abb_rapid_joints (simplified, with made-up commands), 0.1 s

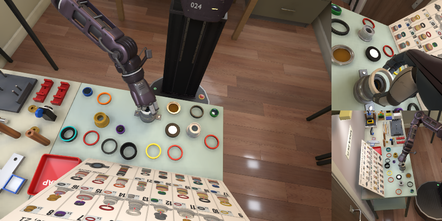R joints 99 59 -125 125 52 -33 39, 426 -135 76, 0 0 -100, 71 71 0, 47, tips 12 10 105, 21 70 105, 5 70 105, -8 35 47, -18 35 43. Torso joints 669. Base. Camera 712 -69 621, -46 0 -89, -16 98 8
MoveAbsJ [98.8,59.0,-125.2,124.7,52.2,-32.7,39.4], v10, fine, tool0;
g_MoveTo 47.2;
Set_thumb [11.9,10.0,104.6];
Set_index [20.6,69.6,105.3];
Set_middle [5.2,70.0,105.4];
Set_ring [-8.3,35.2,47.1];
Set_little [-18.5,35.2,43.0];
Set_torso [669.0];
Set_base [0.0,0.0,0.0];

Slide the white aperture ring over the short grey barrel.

MoveAbsJ [98.3,59.0,-125.1,124.6,51.6,-32.6,39.7], v30, fine, tool0;
g_MoveTo 32.7;
Set_thumb [13.3,25.2,102.7];
Set_index [18.9,61.5,105.2];
Set_middle [5.1,61.5,104.1];
Set_ring [-8.4,35.3,46.9];
Set_little [-18.1,34.8,43.3];
